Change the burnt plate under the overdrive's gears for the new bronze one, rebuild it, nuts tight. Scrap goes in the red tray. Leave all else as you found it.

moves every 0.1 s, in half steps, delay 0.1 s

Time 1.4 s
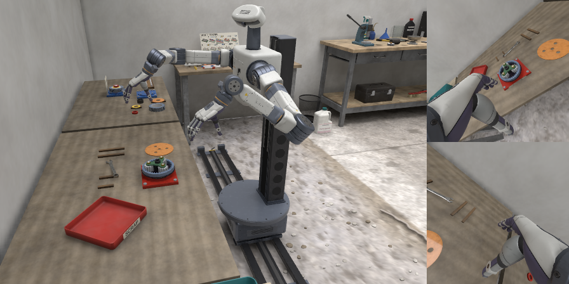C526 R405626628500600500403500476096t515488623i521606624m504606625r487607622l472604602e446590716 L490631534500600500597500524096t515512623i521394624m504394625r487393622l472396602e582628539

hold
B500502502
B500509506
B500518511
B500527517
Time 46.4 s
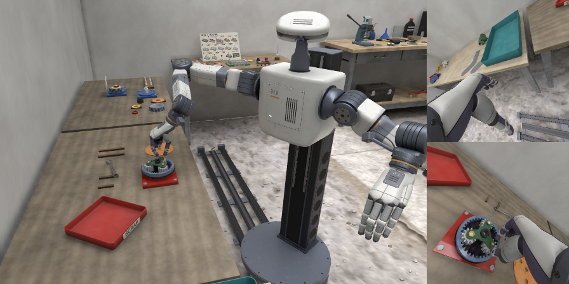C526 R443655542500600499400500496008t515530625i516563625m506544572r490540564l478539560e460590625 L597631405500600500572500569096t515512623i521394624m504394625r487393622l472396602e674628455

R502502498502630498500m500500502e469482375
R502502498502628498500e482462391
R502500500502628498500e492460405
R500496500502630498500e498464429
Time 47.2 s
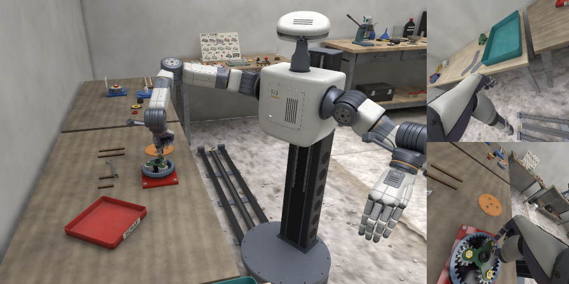C526 R444655542499600500515501599008t515530625i516563625m506544574r490540566l479539560e453583592 L597631404500600500572500569096t515512623i521394624m504394625r487393622l472396602e674628455

R498500500500628500500e499514528
R500500500500628500500
R500498502500628500500
R500500502498628500500
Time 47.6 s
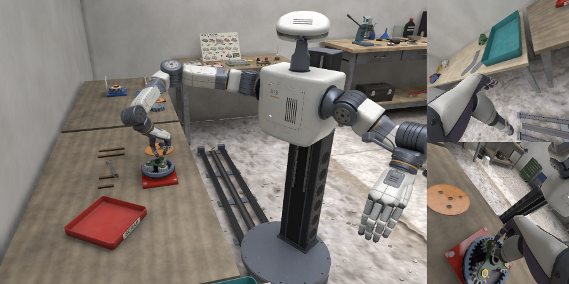C526 R444655541500600500586500552008t515530625i516563625m506544574r490540566l479539560e453586596 L597631404500600500572500569096t515512623i521394624m504394625r487393622l472396602e674628455

R498500502498630500500
R500500502498628500500
R500498502500628502500
R502498502500624502500
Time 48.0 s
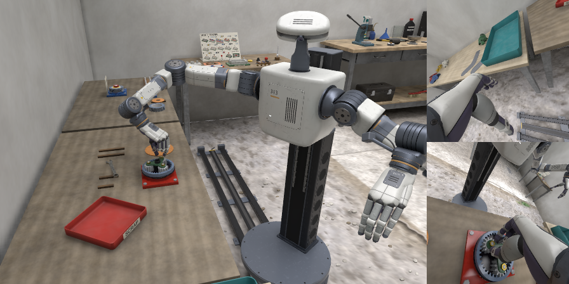C526 R443655541500600500594500467008t515530625i516563625m506544574r490540566l479539560e456589614 L597631405500600500572500569096t515512623i521394624m504394625r487393622l472396602e674628455

R502498500498622502500
R502500500498616502500
R502500500498602502500
R502502500498592502500
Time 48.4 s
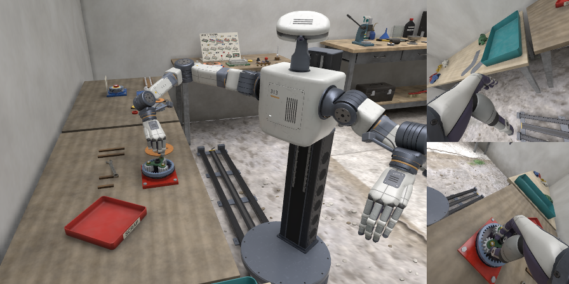C526 R443655542500600501539501408008t515530625i516563625m506544574r490540566l479539560e465592634 L597631405500600500572500569096t515512623i521394624m504394625r487393622l472396602e674628455

R502502498498584502500
R502502498498560500500
hold
R500502500500508500500
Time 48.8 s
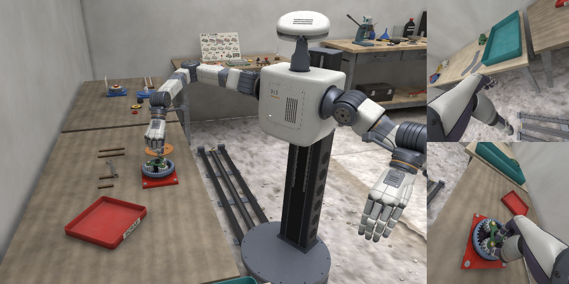C526 R443655542500600500485500401008t515530625i516563625m506544574r490540566l479539560e471594642 L597631405500600500572500569096t515512623i521394624m504394625r487393622l472396602e674628455

hold
hold
hold
R500502502t500506499i500496500
R500504502
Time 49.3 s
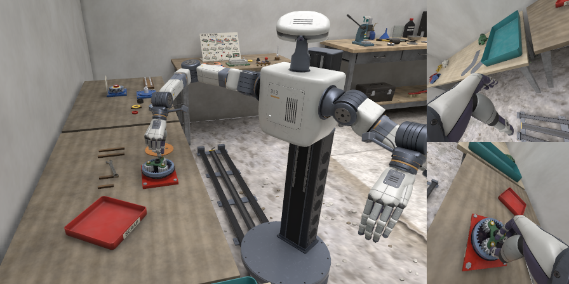C526 R443655542500600500481500402008t515530625i516563625m506544574r490540566l479539560e471594643 L597631405500600500572500569096t515512623i521394624m504394625r487393622l472396602e674628455

R500506500t500506500i500495500
R500506500t499500500i500499500
R500508500t500504499i501495499m500500499r500500499l500500499
R500508500500496500500t500502500i500498500m499500500r499500500l501500500
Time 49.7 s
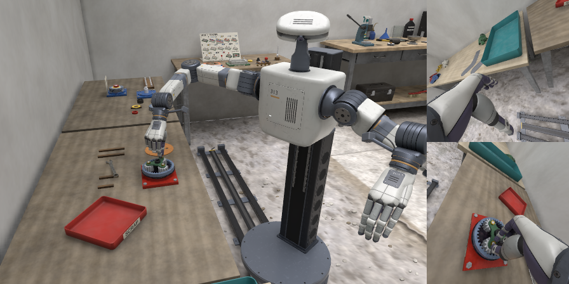C526 R443656542500600500481500402000t515536624i516558625m506544574r490540566l479539560e471594643 L597631405500600500572500569096t515512623i521394624m504394625r487393622l472396602e674628455

R500506498502476500500t501504499i501496499
R500506498502452498500t501506498i501494498m500500498r500500498l500500498
R500508498500430498500m501500497r500500497
R500508500500416498500t501506498i501494498l500500497e469486454
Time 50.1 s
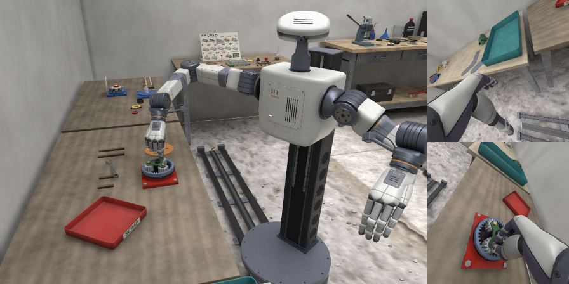C526 R443657542500600500496500400000t515539624i516555625m506544574r490540565l479539559e470594641 L597631405500600500572500569096t515512623i521394624m504394625r487393622l472396602e674628455

R500508500500404500500t500506498i501495498m500500497r500500497l501501498e462482439
R500508500500390500500e455482421
R502508500500378498500i501495498m500500497r500500497l501501498e451490404
R500508500502374498500e455490395
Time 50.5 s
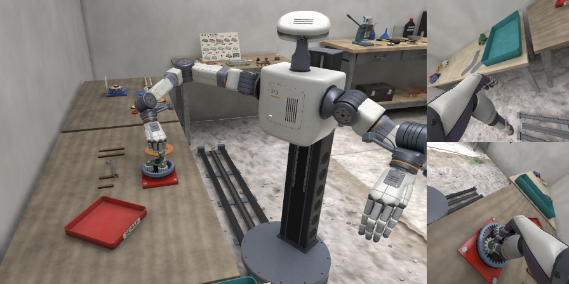C526 R444657541499600500556501417000t516541623i517553624m506544570r490540561l479540556e463591630 L597631405500600500572500569096t515512623i521394624m504394625r487393622l472396602e674628456

R500508500502372498500m500500497r500501497l500500498e460490388
R500506502500374498500e468494391
R500506502500374498500m500500497r500501497l500500498
R500508502502374498500
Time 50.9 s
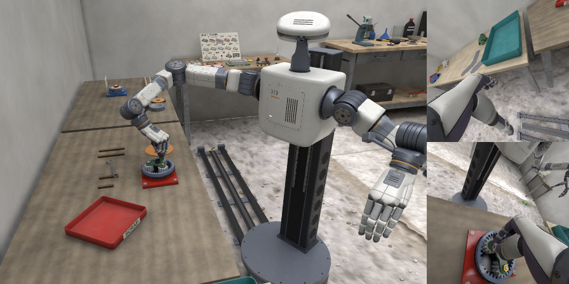C526 R444657541499600500599501487000t516541623i517553624m506544567r490541558l479541554e455589609 L597631405500600500572500569096t515512623i521394624m504394625r487393622l472396602e674628455

R500506502502374500500m500500497r500501498l500501498e491490423
R500506502502372500500
R500506502502372500500
R498506500502374498500e501480470
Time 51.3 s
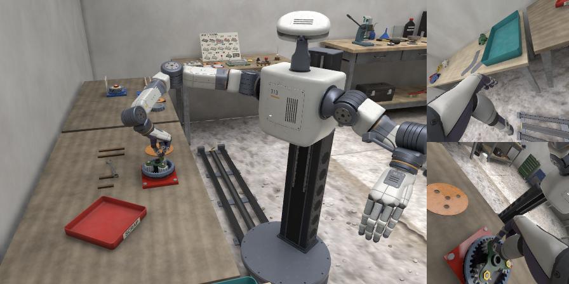C526 R444657542499600500575501566000t516541623i517553624m507544564r490542556l478541551e453587595 L597631404500600500572500569096t515512623i521394624m504394625r487393622l472396602e674628455

R498506500502374498500
R498506500500374498500
R498506502500374500500
R498508502500374500500e505480539
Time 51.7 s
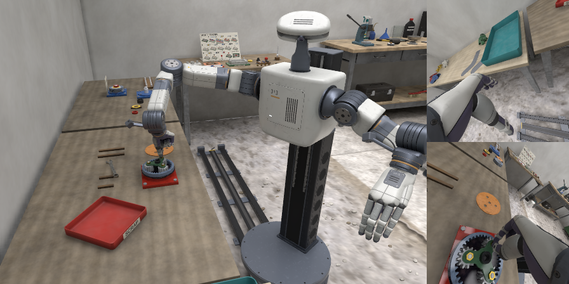C526 R444657542500600500500500600000t516541623i517553624m507544563r490542556l478542551e453584592 L597631405500600500572500569096t515512623i521394624m504394625r487393622l472396602e674628455

R498508500500374500500
R498508500502374498500
R498508500500374498500
R500508498500374498500e523534614
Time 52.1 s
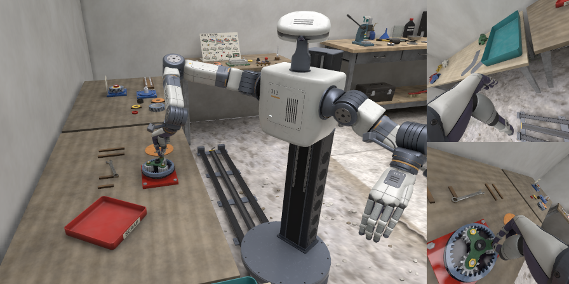C526 R443657542500600500425500566000t516541623i517553624m507544563r490542556l478542551e454581602 L597631405500600500572500569096t515512623i521394624m504394625r487393622l472396602e674628455

R500508500500374500500e535546628
R500508500500374500500
R500508500500378500500
R502508500500388500500
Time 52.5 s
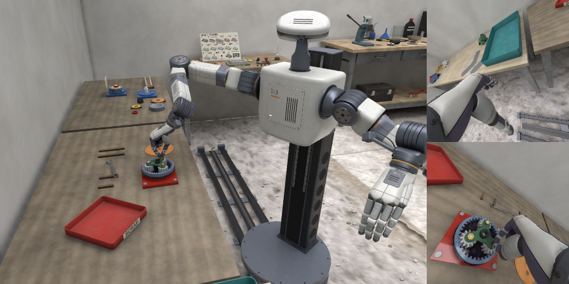C526 R443657542500600500401500487000t516541623i517553624m507544563r490542556l478542551e461587626 L597631405500600500572500569096t515512623i521394624m504394625r487393622l472396602e674628456

R502508500500396500500
R502508500498410500500
R502508502498426498500
R500506502498452500500
